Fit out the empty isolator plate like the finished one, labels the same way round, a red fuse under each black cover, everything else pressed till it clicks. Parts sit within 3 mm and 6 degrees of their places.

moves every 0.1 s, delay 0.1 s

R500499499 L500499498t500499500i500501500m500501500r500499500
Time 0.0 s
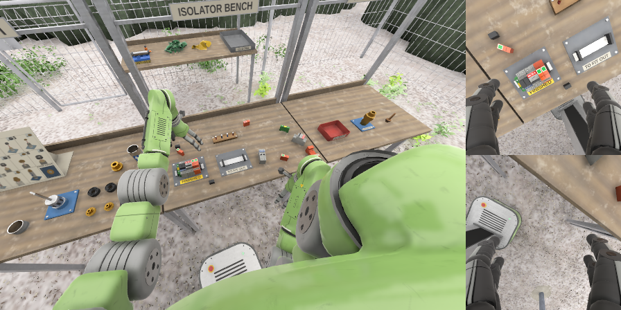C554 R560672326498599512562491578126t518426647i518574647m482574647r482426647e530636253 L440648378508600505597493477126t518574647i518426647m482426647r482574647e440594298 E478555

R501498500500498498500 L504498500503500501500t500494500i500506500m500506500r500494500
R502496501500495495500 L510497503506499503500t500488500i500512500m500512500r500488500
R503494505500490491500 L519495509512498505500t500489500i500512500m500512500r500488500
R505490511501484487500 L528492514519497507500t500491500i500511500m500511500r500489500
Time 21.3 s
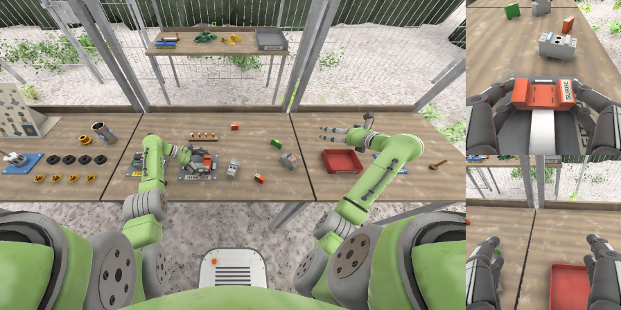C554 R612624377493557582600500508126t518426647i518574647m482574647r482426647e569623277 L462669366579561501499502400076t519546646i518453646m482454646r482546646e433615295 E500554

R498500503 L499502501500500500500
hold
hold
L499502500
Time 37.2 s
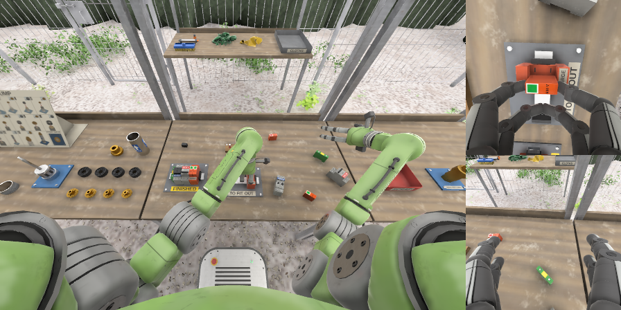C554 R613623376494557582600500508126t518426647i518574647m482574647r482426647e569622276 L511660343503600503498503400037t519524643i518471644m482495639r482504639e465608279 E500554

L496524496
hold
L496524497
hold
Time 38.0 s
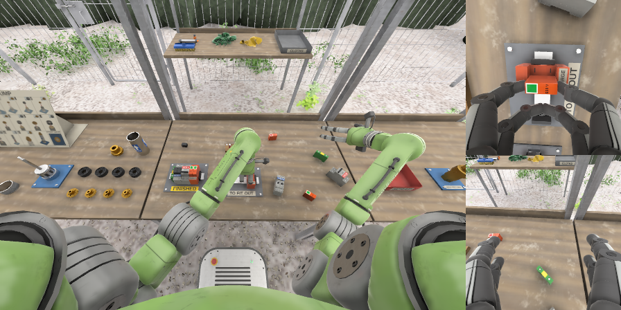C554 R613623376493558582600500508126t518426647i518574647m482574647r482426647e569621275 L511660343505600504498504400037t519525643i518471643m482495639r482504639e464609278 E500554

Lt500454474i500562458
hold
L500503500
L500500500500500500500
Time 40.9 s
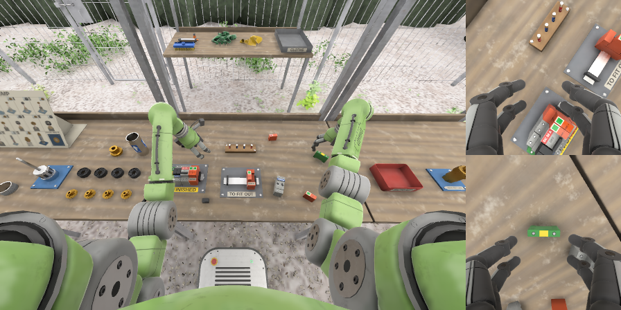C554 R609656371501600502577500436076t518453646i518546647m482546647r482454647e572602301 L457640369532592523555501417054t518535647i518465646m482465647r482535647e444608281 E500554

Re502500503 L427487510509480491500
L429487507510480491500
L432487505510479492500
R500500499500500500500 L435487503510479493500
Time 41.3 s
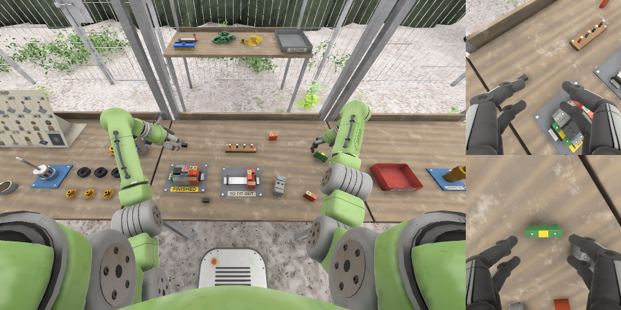C554 R609658371500600500576500434076t518454647i518546647m482546647r482454647e573600303 L427634375535583544577501436054t518535647i518465646m482465646r482535647e434609281 E500554

L438487501511479494500
L444487497512480495500
L452488490512480496500
L456489490512480496500
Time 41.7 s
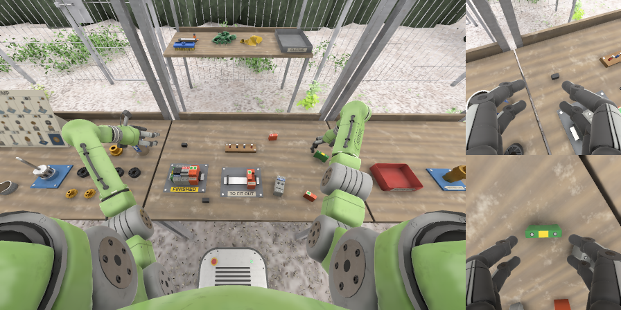C554 R609658371500600500576500434076t518454647i518546647m482546647r482454647e573600303 L400627375524570567594501465054t518535647i518465646m482465646r482535647e427612275 E500554

L455489498511481497500
L457490505510484498500
L465492508508488499500
L478496506505492500500
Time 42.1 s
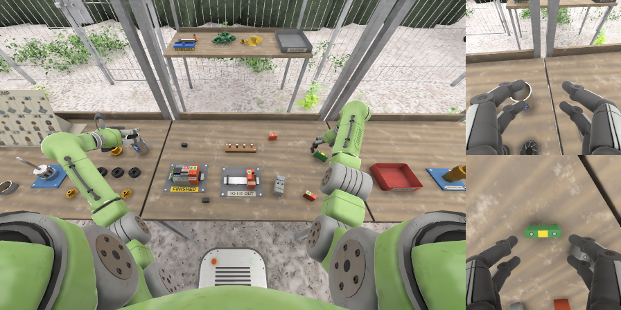C554 R609658371500600500576500434076t518454647i518546647m482546647r482454647e573600303 L384624376511560579599500485054t518535647i518465646m482465646r482535647e425613273 E500554

L491498502
hold
hold
L501499499
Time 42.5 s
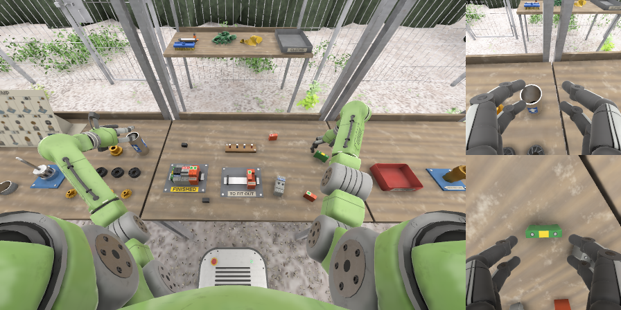C554 R609658371500600500576500434076t518454647i518546647m482546647r482454647e573600303 L380623377507557582600501490054t518535647i518465646m482465646r482535647e424614273 E500554

hold
hold
R500499499 L500500500
R501499499
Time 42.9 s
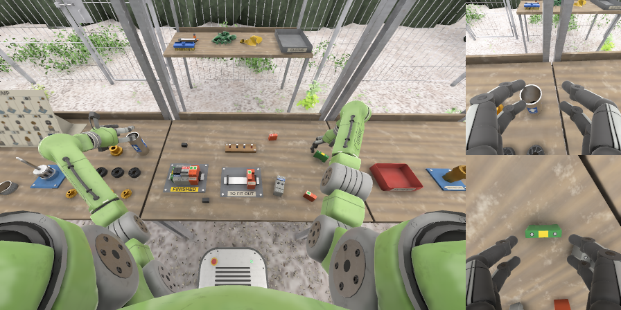C554 R609658371500600500576500434076t518454647i518546647m482546647r482454647e573600303 L380623378507557582600501490054t518535647i518465646m482465646r482535647e424614273 E500554

hold
hold
hold
R500507499t500503500i500496500m500496500r500504500
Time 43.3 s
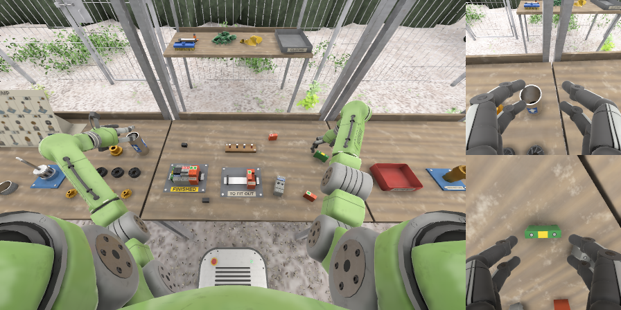C554 R610658371500600500576500434076t518454647i518546647m482546647r482454647e573600303 L380623378507557582600501490054t518535647i518465646m482465646r482535647e424614273 E500554

R500514499t500512499i500483499m500483499r500517499 L500500499
R500518499t500504500i500494500m500494500r500506500
R500516499t500498500i500503500m500503500r500497500
R500510499t500494500
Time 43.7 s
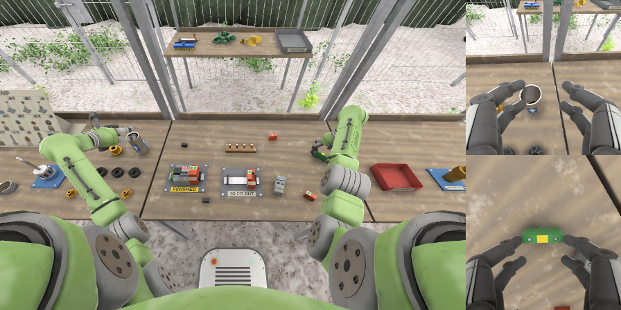C554 R610665371500600500575500434064t518459647i518539647m482539647r482462647e574603303 L380623378507557582600501490054t518535647i518465646m482465646r482535647e424614273 E500554

Rm500506500r500494500
R500499499
Rt500503500i500497500m500497500r500503500
Rt500509500i500491500m500491500r500509500
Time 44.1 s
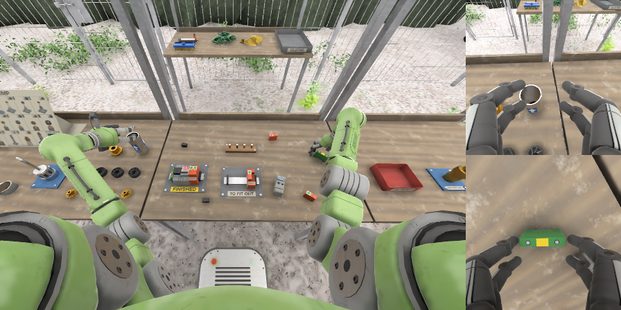C554 R610666371500600500576500434073t518455647i518544647m482544647r482456647e573603303 L380623378507557582600501490054t518535647i518465646m482465646r482535647e424614273 E500554

Rt500512500i500488500m500488500r500512500
Rt500512500i500488500m500488500r500512500
Rt500499500i500501500m500488500r500512500
Rt500518496i500472493m500476493r500524493
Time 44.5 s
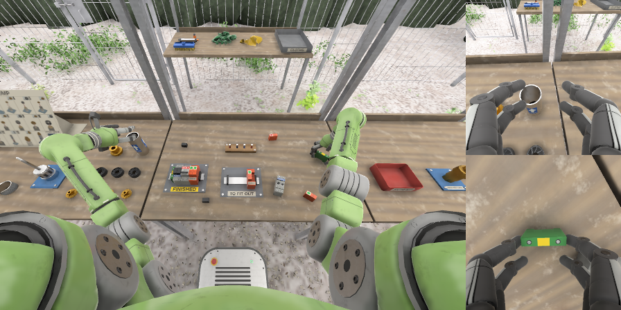C554 R610666371500600500576500434060t518463647i518539647m482531647r482469647e573603303 L380623378507557582600501490054t518535647i518465646m482465646r482535647e424614273 E500554

Rt500537486i500447476m500455477r500545477
Rt500550474i500434457m500447460r500553460
R500497499i500435459m500463472r500537472
R500489499t500553472i500432455m500467477r500533477
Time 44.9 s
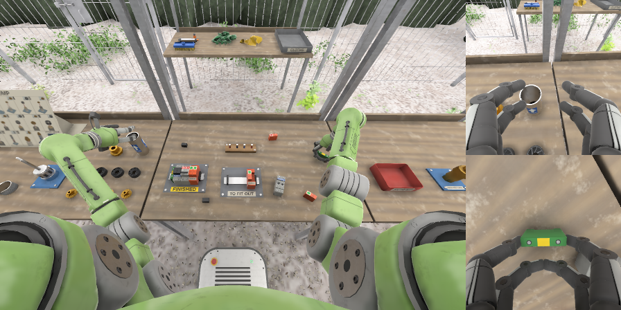C554 R610666371500600500576500434056t518465646i518537646m482505636r482495636e573603303 L380623378507557582600501490054t518535647i518465646m482465646r482535647e424614273 E500554

R500480499t500552473m500468478
R499470499m500468477
R499462499m500467474r500533474e501485503
R499458499
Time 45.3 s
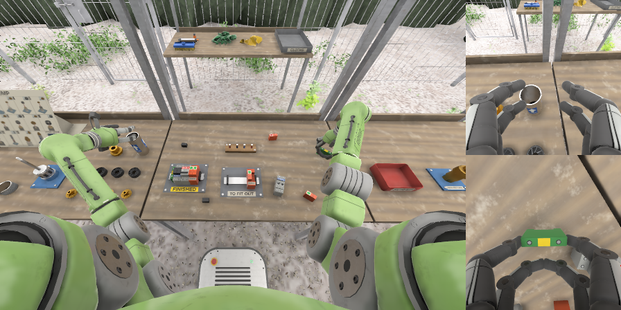C554 R610655371500600500575500434056t518465646i518538646m482505638r482496638e573599303 L380623378507557582600501490054t518535647i518465646m482465646r482535647e424614273 E500554

R500459499
R500466499
R500474499
R500486498
